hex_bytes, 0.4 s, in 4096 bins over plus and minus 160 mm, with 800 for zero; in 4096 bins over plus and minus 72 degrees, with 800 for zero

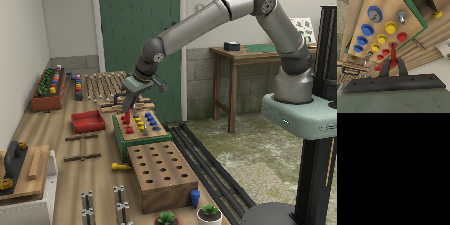R -147 334 1029, -44 86 26, -50 0 -87, 22. Camera 486, -1 33 94, 100 3 0

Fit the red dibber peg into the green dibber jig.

86A7FD8B2800800800D55
